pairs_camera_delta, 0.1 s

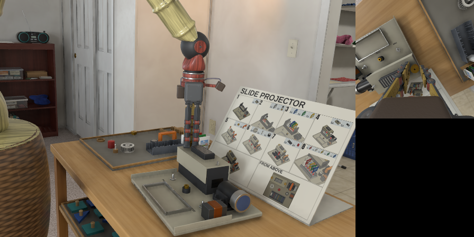R 39 63 1051, -3 97 24, -3 -24 97, 31. Base. Camera 435, 5 -97 -24

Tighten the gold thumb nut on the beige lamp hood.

position x=+0 y=+1 z=+0 rotation rx=+0.2 ry=-4.3 rz=-1.1 grip=-31 | base forward=+0 left=+0 turn_left=+0.0
